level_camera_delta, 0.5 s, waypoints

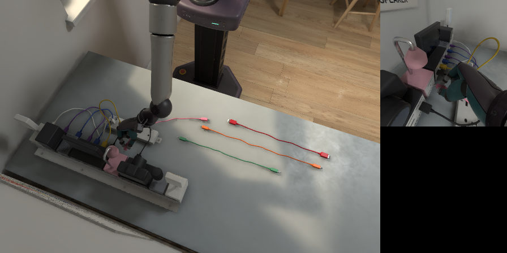R -260 949 368, -19 85 -49, -93 0 36, 0, tips 16 36 124, 16 56 126, 7 45 62, -10 43 56, -22 42 51. Base. Camera 1797, -1 90 43, 100 1 0

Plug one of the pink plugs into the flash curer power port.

R497513494500500500500t502512496i502487495m500500500r500501500l501500500
